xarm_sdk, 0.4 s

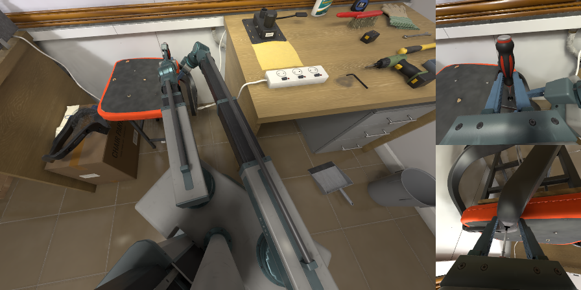R 508 692 592, -21 64 -74, -94 -35 -4, 47. L 494 726 689, 62 71 -34, 75 -66 1, 20. Camera 12 39 1211, 36 27 -89, 59 -81 0
right.set_servo_cartesian([507.6, 692.0, 591.7, -177.0, 41.9, -67.6])
right.set_gripper_position(498)
left.set_servo_cartesian([494.0, 725.7, 688.5, 179.0, -70.3, 49.9])
left.set_gripper_position(213)

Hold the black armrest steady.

right.set_servo_cartesian([508.9, 692.1, 591.6, -177.2, 42.1, -68.8])
right.set_gripper_position(403)
left.set_servo_cartesian([495.1, 727.0, 686.5, 179.3, -69.8, 49.6])
left.set_gripper_position(0)
